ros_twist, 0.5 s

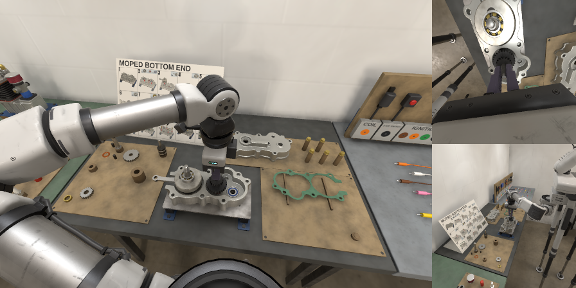R 558 44 972, 0 0 -100, 100 -1 0, 11. Base. Camera 251 10 1389, 70 8 -71, 12 -99 0

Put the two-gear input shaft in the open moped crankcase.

twist: {linear: {x: 0.003, y: -0.003, z: -0.017}, angular: {x: 0.00, y: 0.00, z: 0.00}}
gripper: {position: 0.000}
cmd_vel: {linear: {x: 0.000, y: 0.000}, angular: {z: 0.000}}
